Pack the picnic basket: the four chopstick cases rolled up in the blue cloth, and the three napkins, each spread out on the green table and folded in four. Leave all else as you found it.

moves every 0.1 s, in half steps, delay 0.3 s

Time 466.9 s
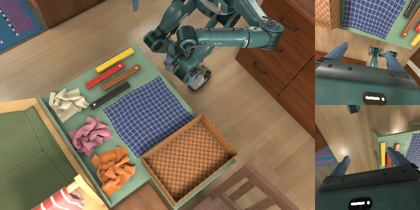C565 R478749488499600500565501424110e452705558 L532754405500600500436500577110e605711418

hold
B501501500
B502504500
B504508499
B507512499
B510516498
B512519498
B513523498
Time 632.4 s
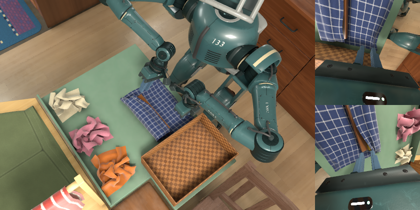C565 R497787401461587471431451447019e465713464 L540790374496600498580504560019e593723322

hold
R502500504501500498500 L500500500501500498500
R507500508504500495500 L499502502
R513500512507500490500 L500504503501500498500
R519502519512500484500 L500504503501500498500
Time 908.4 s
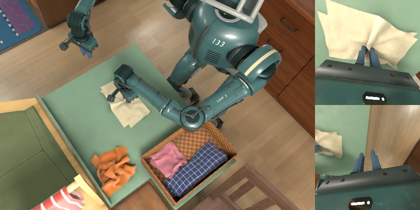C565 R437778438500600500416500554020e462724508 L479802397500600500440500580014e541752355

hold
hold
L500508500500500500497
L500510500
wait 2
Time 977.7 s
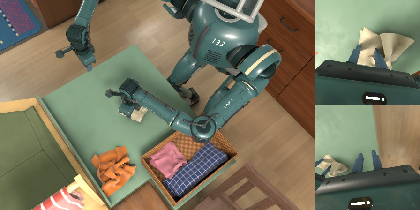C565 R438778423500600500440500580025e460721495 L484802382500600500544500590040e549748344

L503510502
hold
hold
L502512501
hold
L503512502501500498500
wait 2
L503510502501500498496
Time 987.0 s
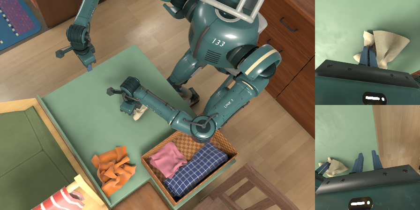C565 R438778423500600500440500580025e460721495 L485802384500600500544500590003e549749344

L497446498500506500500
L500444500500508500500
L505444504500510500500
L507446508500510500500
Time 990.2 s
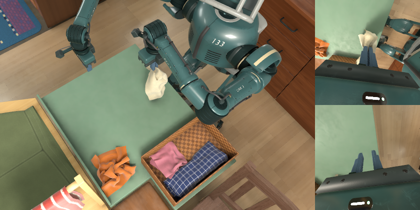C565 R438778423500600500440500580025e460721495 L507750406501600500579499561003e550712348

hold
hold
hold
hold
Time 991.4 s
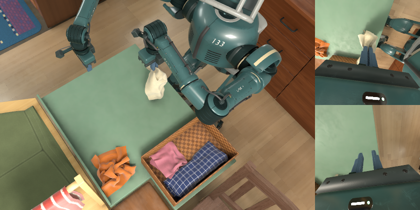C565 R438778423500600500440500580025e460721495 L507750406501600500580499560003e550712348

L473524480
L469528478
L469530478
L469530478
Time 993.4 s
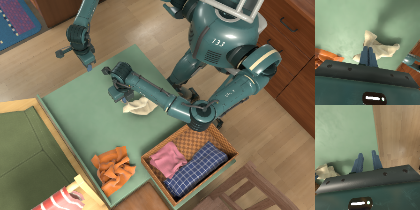C565 R438778423500600500440500580025e460722495 L478779384501600501580499560003e544730349

L471534479
L471532479
L470534480
L473532480
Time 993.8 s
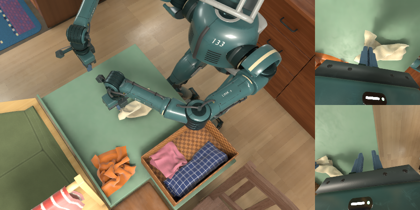C565 R438778423500600500440500580025e460722495 L472787380501600501580499560003e541734352

L476530482
L479524485
L484518488
L490510493
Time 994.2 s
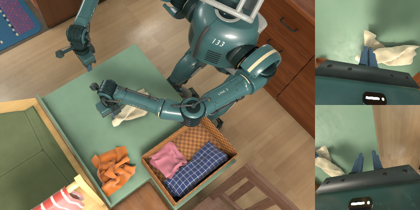C565 R438778423500600500440500580025e460722495 L466794375501600501580499560003e538738356

L495504496
hold
hold
L500500500
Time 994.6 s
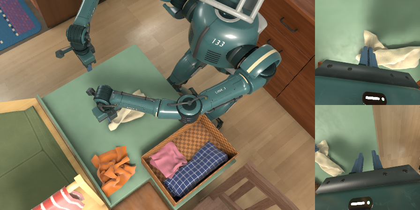C565 R438778423500600500440500580025e460722495 L463798373501600501580499560003e536741360

hold
L500502500
L500504500
L500506500
L500510500
L500512500
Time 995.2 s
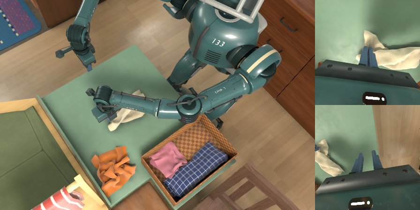C565 R438778423500600500440500580025e460722495 L462798372500600501580499560003e536741360

L500510500
hold
hold
L499502502
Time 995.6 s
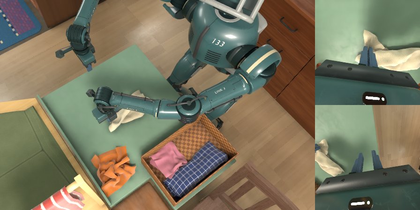C565 R438778423500600500440500580025e460722495 L462800372500600501580499560003e536742360

hold
hold
L500500500497500500507
L500498500497500500519
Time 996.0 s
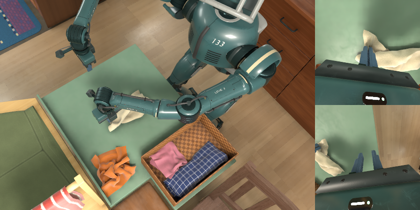C565 R438778423500600500440500580025e460722495 L462801373500600501580499560003e536742360

L500496500
L500494500500500500509
L500484500
L500472500e502476497
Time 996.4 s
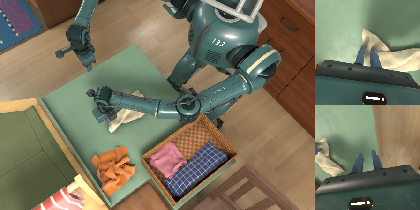C565 R438778423500600500440500580025e460722495 L462801373500600499580500560021e536742360

L502460501
L502452501
L503466500
hold
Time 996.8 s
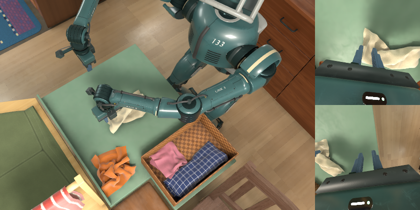C565 R438778423500600500440500580025e460722495 L462796373500600499580500560026e536740360

L500500500
hold
hold
L503498502500496500500
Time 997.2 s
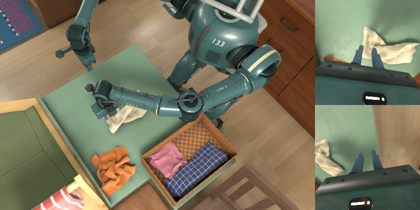C565 R438778423500600500440500580025e460722495 L463791373500600499580500560026e536736359

L505494504500492500500
L508488506500486500500
L513484509500480500500
L518480513500474500500
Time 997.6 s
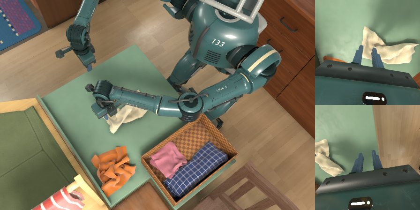C565 R438778423500600500440500580025e460722495 L463790373500600499579500562026e536736359

L521478515500470500500
L523480517500470500500
L523482517501470498500
L523484517501470498500
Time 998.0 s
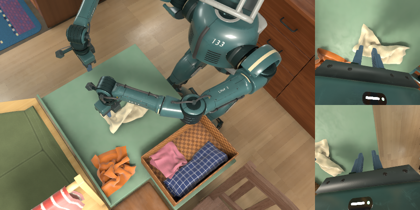C565 R438778423500600500440500580025e460722495 L466787375500600499567500574026e538734357

L523484517500470500500
L523488517500470500500e513486485
L523490517500470500500
L524492518500468500500
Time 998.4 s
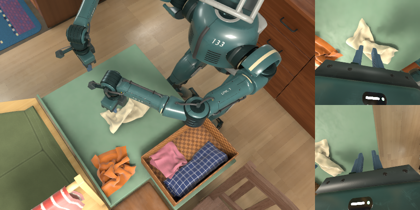C565 R438778423500600500440500580025e460722495 L471783379500600499549500587026e541732353

L524496518501468498500
L524498518501470498500
L525500521500470500500
L525500521500470500500
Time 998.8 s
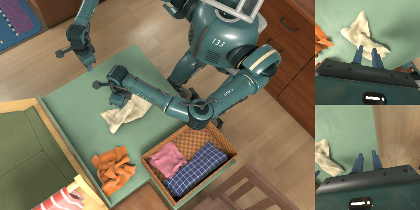C565 R438778423500600500440500580025e460722495 L476781383500600499527501596026e543730350

L525500521501470498500
L526500522501470498500
L525502523500470500500e508492493
L525504523500470500500e506490495
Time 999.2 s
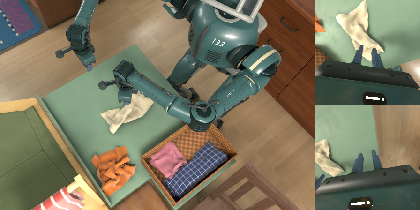C565 R438778423500600500440500580025e460722495 L481781387500600499504501600026e545729348

L527504525500468500500
L527504527500468500500
L525506526501470498500
L523506522501474498500
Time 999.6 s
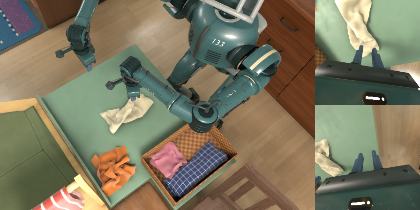C565 R438778423500600500440500580025e460722495 L487781392500600500481500598026e546728347

L520506520500476500500
L515506513500484500500
L508504509501490498500
L505502504
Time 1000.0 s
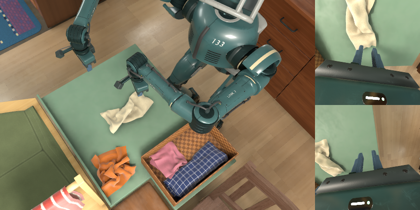C565 R438778423500600500440500580025e460722495 L492783398500600500461500592026e546728346

hold
hold
hold
R501500496500496500500 L501500498500502500500
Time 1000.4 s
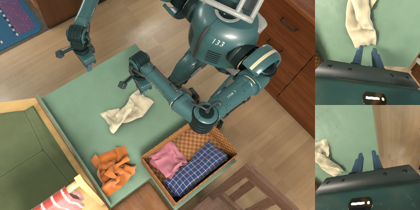C565 R438778423500600500440500580025e460722495 L494783399500600500454500589026e546728346

R503500490500492500500 L504498495499506502500
R506500482500486500500 L508494489499512502500
R508502476500478500500 L512492484500516500500
R509504467500472500500 L514490481501520498500
R510504463500470500500 L517490477500524500500
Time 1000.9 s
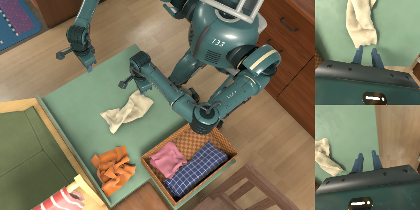C565 R439778422500600500436500577025e460722494 L494783399500600500457500590026e547728346

R512506464500468500500 L516490475500524500500
R512506464500468500500 L517490477500526500500
R512508464500468500500 L517492477500526500500
R513508465500468500500 L517494477500524500500
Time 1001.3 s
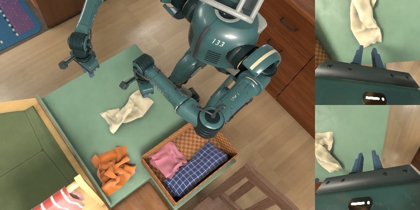C565 R441779415500600501422500562025e459722488 L498781394500600500472500596026e550728342

R513510465500468500500 L517494477500524500500e524492481
R513510465500468500500 L517494477500526500500
R515510466500466500500 L516494475500526500500
R515512466498466499500 L518496476500526500500
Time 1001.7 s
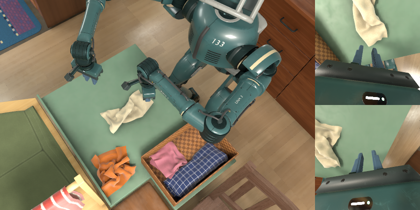C565 R444780407500600501409500541025e459723481 L501779389500600500491500600026e555728338

R514512468497468500500 L517498477500526500500
R515512469499468502500 L517500477500528500500
R518514469500468500500 L517500477500528500500
R516518467500468500500 L518500476500528500500
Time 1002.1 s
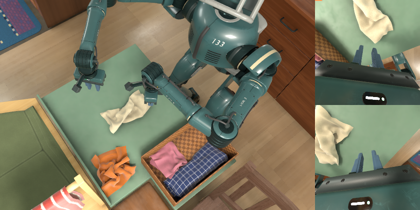C565 R447783400501600501401500517025e460725474 L505778384500600500511500599026e560727334

R515520469500468500500e508502469 L517502477500528500500
R517522470500466500500e508504469 L517502477500528500500
R517522470500468500500 L517500477500528500500
R517526470500468500500 L518500476500528500500
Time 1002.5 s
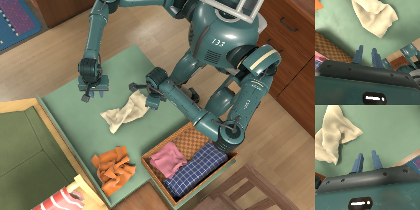C565 R450786393500600500400500493025e461727468 L509778379500600500532500595026e565728331

R517528470500468500500 L518500476500528500500
R518528471498468499500 L517498477500528500500
R516526475498470499500 L514498481500526500500
R514522478500476500500 L512500484498522499500
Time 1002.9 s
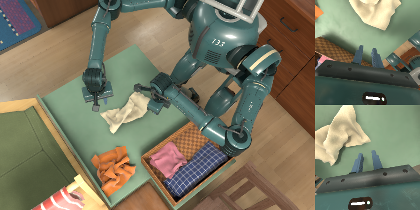C565 R454791386500600501405500469025e463729461 L513778374500600500551500586026e571730328

R509516484500484500500 L509502487498516499500
R506510492500490500500 L506502492500510500500
R502504497499494502500 L502500497
R501502498
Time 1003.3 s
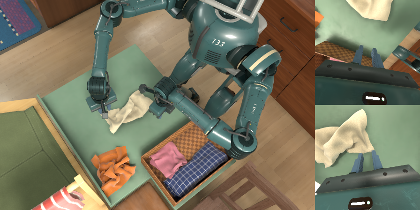C565 R458797381500600501413501450025e465732455 L516778370500600500566500575026e575730325

R500500500500500500500 L500500500500500500500
hold
R500502500
R500510500500498500500
R500518500
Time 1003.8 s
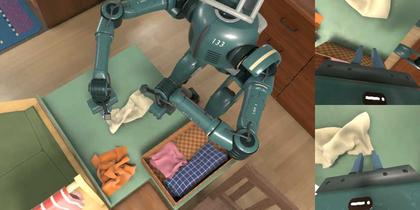C565 R458798380500600500415500447025e466733454 L516778369500600500568500573026e576731325

R500522500500496500500
R502522501500496500500
R502522501500496500500
R500520500500496500500
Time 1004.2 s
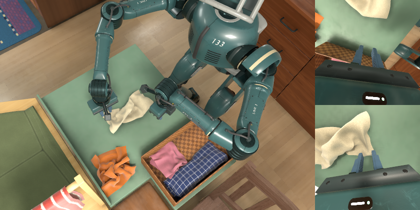C565 R458800380500600500416500446025e466734454 L516778369500600500568500573026e576731325

R499520502500496500500
R500516503
R500512503
hold
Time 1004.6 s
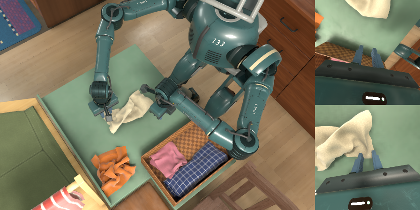C565 R458802380500600500418500443026e466736454 L517778370500600500568500573026e576731325

R499510502
R499508502
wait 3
R500508503500500500496
hold
hold
